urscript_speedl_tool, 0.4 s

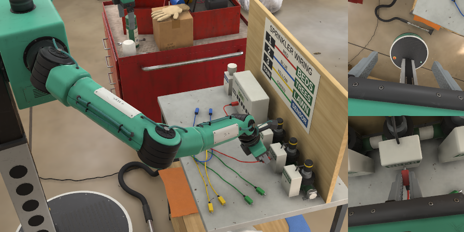R 282 1110 1135, 48 87 12, 25 0 -97, 13. L -216 776 1585, 0 100 0, 41 0 -91, 110. Base. Camera 1167, -2 62 78, 100 4 0

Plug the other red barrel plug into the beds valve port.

speedl(in_tool([0.022, 0.000, 0.011, 0.00, 0.02, 0.00]), a=5) # right
rq_move(255) # right
speedl(in_tool([-0.001, -0.001, 0.000, 0.00, 0.00, 0.00]), a=5) # left
rq_move(0) # left
set_base([0.000, 0.000, 0.000])
